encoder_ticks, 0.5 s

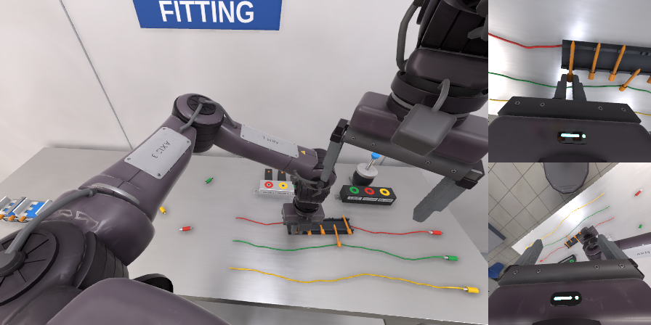R joints 146 11 -101 97 -85 54 173, 375 8 444, 0 0 -100, 0 100 0, 110. L joints 90 23 -113 86 -66 1 8, 498 101 46, 0 0 -100, 57 -82 0, 10. Torso joints 854. Base. Camera 125 47 670, 60 41 -69, 57 -82 0
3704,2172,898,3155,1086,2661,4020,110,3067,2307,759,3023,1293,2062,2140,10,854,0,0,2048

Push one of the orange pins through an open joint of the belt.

3705,2173,898,3155,1086,2661,4020,110,3141,2524,738,3268,1255,2028,2144,0,854,0,0,2048
